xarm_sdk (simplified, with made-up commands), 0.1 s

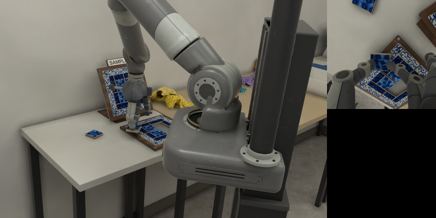R 362 -382 862, 0 1 -100, -1 -100 -1, 26, tips 0 -27 176, 30 108 170, 0 23 178, -30 107 170. Base. Camera 53 917 1482, 14 -91 -39, -98 -17 6
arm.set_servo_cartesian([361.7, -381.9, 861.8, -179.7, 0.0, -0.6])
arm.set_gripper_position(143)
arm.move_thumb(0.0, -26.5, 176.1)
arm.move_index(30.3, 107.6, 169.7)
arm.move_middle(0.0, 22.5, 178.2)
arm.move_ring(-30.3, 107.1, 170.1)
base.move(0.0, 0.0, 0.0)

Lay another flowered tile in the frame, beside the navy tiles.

arm.set_servo_cartesian([319.2, -426.9, 861.9, -179.8, 0.2, -18.8])
arm.set_gripper_position(59)
arm.move_thumb(0.0, -22.4, 174.8)
arm.move_index(30.3, 107.8, 169.5)
arm.move_middle(0.0, 16.0, 176.0)
arm.move_ring(-30.3, 107.3, 169.7)
